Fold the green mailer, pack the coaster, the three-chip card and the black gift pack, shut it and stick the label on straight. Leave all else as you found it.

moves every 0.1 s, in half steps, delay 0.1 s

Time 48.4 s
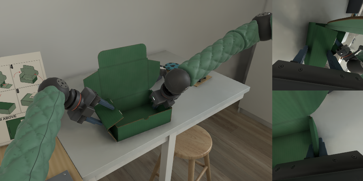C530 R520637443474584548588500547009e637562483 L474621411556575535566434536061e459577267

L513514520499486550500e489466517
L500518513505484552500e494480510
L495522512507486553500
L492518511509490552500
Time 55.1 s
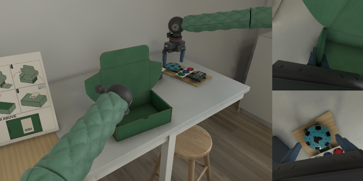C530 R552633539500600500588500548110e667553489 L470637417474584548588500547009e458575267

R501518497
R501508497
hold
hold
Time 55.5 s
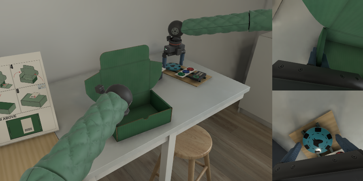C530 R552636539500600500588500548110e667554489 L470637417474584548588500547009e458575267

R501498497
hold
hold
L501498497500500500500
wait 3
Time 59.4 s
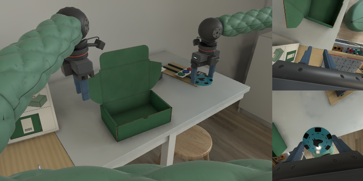C530 R560613452501600500588499548089e680547490 L456590394500600500548500412036e452541267

R391496440e362512496
R389498439e363516489
R390498441e366512482
R391498442
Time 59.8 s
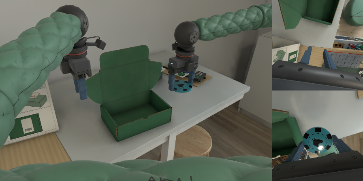C530 R538613441501600500588499548089e651549488 L456590394499600500548500412036e452540267

R393498443
R392498441
R400502447e386512459
R408508454e399510458
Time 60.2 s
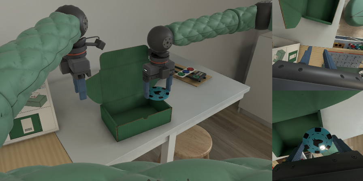C530 R513613428501600500588499548089e624551480 L456590394499600500548500412036e452540267

R432516470e425514465
R452522482
R478512493
hold
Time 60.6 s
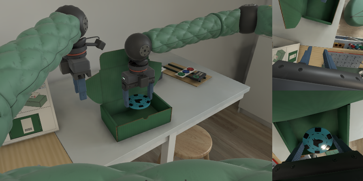C530 R499618422501600500588499548089e613553475 L456590394500600500548500412036e452540267

R503496501
L504496498
hold
hold
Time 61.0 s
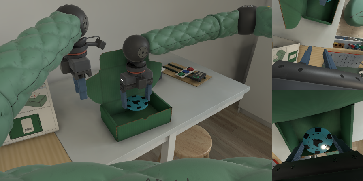C530 R499618422500600500588500548089e613553475 L456590394499600500548500412036e452540267

R503496501
R505496502
hold
hold
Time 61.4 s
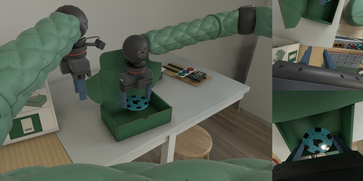C530 R499618422500600500588500548089e613553475 L456590394499600500548500412036e452540267

hold
R503522501
R502550504
R502568504500502500500
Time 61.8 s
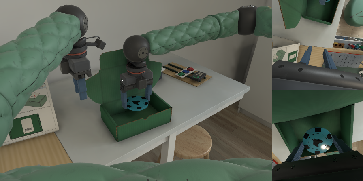C530 R499623423500600500588500548089e613556475 L456590394499600500548500412036e452540267

R502572504e491542487
R501558502e488536486
R501540502e489528488
R503522501e491518491
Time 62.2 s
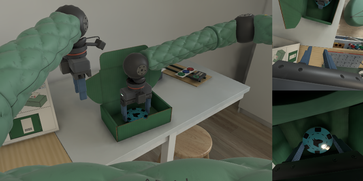C530 R498636423501600500588499547089e613562473 L456590394499600500548500412036e452540267

R504512498e492512493
hold
hold
R503498501
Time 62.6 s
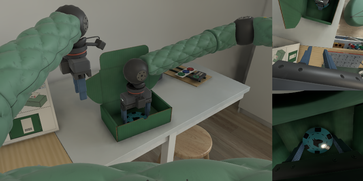C530 R498639423500600500588500547089e613563473 L456590394499600500548500412036e452540267

hold
R503498501500500500511
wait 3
R504494498
R504472498
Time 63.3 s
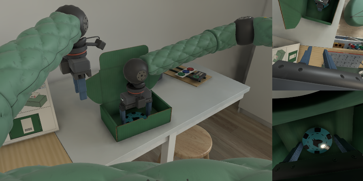C530 R498639423500600500588500547100e613563473 L456590394499600500548500412036e452540267

R504446498
R504416498
R507400501e497456506
R527402508500496500500e515454515
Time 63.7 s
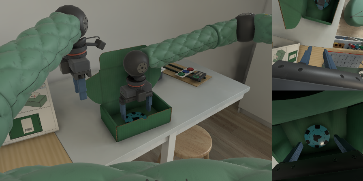C530 R499625423500600500588500547100e614555475 L456590394499600500548500412036e452540267

R550422521500490500500e540466524
R579458538500482500500e566486531
R601484551500474500500e595494538
R613498556499472498500e605500535
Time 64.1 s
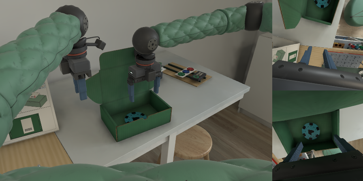C530 R512612429500600501583500556100e630549483 L456590394499600500548500412036e452540267

R615500555499472498500e609500531
R614498553499472498500e611498525
R612500554499474498500e612500520
R610500555500474500500e614496515
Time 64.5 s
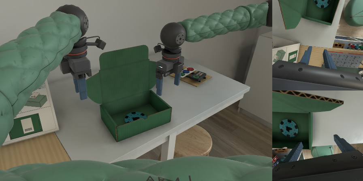C530 R539612443500600500567500574100e656548489 L456590394499600500548500412036e452540267

R616500557500472500500e620496509
R616498557499472498500e619496503
R610498555499474498500e616492498
R610500555500474500500e613490491
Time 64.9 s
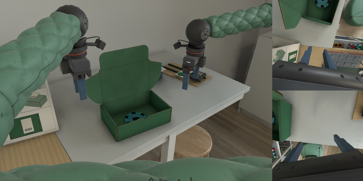C530 R564613455500600500549500587100e686545490 L456590394499600500548500412036e452540267

R608500554500472500500e607492484
R599502568501470497500e599494482
R583504581501466497500e583496481
R548510592500452500500e545500487
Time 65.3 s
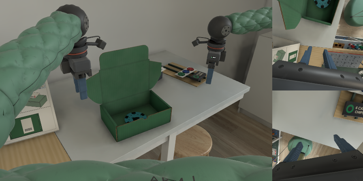C530 R584613468500600500531500595100e710543485 L456590394499600500548500412036e452541267

R515516603500440500500e510502497
R479522606500436500500e464504510
R455522607502436499500
R446522603502438499500
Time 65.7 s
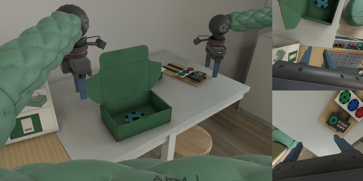C530 R585618491500600499486501599100e708543486 L456590394499600500548500412036e452541267

R445520601503440501500
R445520597503442501500e414510516
R450518585503450501500
R459512569503460501500
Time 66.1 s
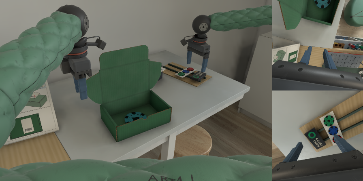C530 R573623514500600499445501583100e694545489 L456590394499600500548500412036e452541267

R472508546503472501500
R484502522503486501500
hold
hold
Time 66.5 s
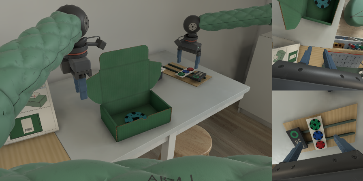C530 R568626523500600500431500572100e689546489 L456590394499600500548500412036e452540267

R500496496500500500500
hold
R499498498500500500466
hold
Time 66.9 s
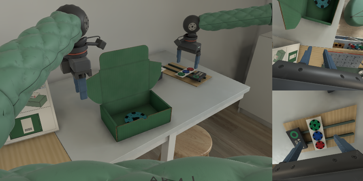C530 R568625523500600500431500572100e689546489 L456590394499600500548500412036e452541267

hold
hold
hold
hold
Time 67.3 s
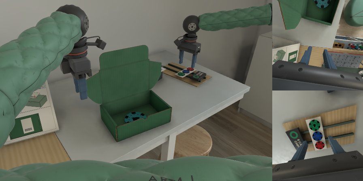C530 R568626523500600500431500572066e689546489 L456590394499600500548500412036e452541267

R501500497
R501514497
R502530499
R502536499
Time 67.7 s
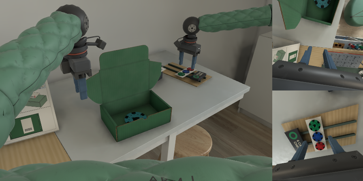C530 R568629523500600500431500572066e688548489 L456590394499600500548500412036e452541267

R501536497
R500528496
R501518497e476508501
R501508497
